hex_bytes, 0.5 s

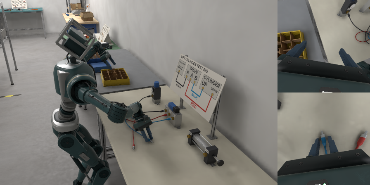R 71 891 1187, 39 82 -42, -73 0 -68, 28. L -214 674 1897, 59 80 -9, -15 1 -99, 110. Base. Camera 907, 0 44 90, 100 -1 0

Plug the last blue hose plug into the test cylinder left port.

7FF7F48008017F5801FFA800800800800800800000800800800
